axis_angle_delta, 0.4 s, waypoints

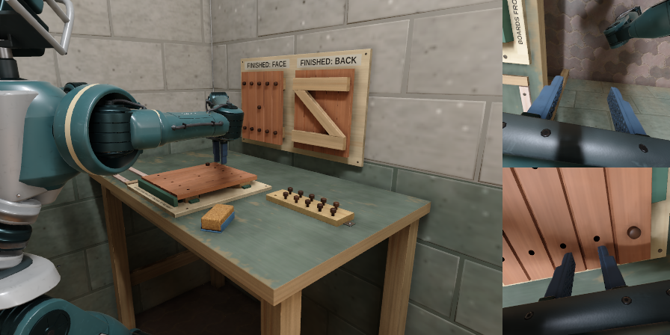R 595 -212 79, 0 0 -100, 50 87 0, 32. L 303 104 116, 1 0 -100, -80 61 -1, 61. Base. Camera -481 -709 361, 91 32 -26, 33 -94 -1

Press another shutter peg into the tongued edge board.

right position: -6.2 -15.0 0.1; rotation: 0.81 -0.56 0.15 0.1
left position: 0.0 0.0 0.0; rotation: 0.97 0.03 0.23 0.1
base: 0.0 0.0 0.0
